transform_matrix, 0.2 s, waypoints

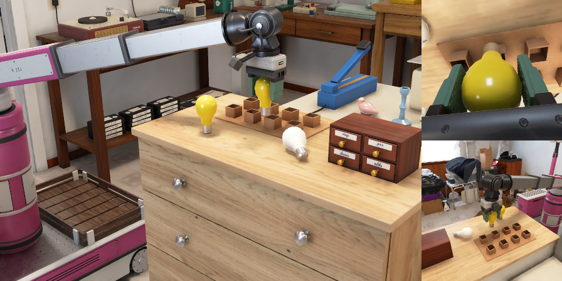R 254 -997 116, 0 -1 -100, 0 100 -1, 59. Camera -872 -1907 574, 66 65 -38, 70 -72 -3
matrix: -1.000 0.000 -0.001 0.254 0.000 1.000 -0.006 -0.997 0.001 -0.006 -1.000 0.116; gripper: 0.059

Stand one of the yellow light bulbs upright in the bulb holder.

matrix: -1.000 0.000 0.003 0.301 0.000 1.000 0.002 -0.968 -0.003 0.002 -1.000 0.120; gripper: 0.055
